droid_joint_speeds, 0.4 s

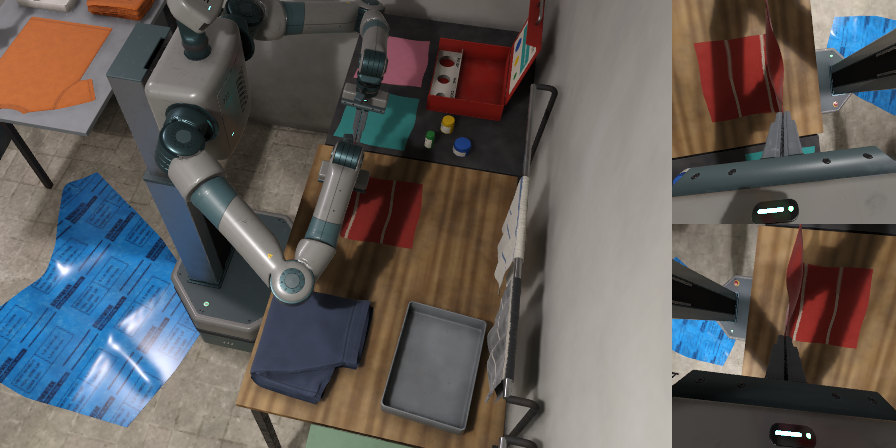R joints 67 36 -66 127 88 -97 -3, 439 -99 994, -13 21 -97, 99 1 -13, 2. L joints 65 41 -64 128 89 -97 -5, 438 131 994, -13 -21 -97, -99 -1 13, 2. Torso joints 763. Base. Camera 693 -1094 2436, -14 52 -84, 97 23 -2

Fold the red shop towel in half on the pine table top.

[-0.02, 0.00, -0.01, 0.01, -0.03, 0.01, 0.00, 1.00, -0.02, 0.01, 0.00, 0.00, 0.00, 0.02, -0.01, 0.98, 0.000, 0.000, 0.000, 0.000]
